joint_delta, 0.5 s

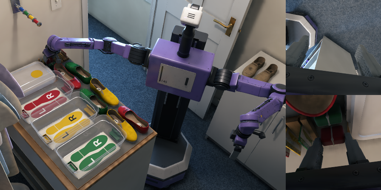R joints 125 134 80 88 -104 -114 102, 81 -823 868, -21 -43 -88, 89 -45 0, 45. L joints 155 80 38 115 -36 -119 -18, 419 379 980, 0 0 -100, 100 0 0, 94. Torso joints 673. Base. Camera 1414 84 2204, -68 -13 -72, -30 95 11

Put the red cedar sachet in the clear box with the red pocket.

R492508616606622387394497 L500499500499501500500500 B500500500
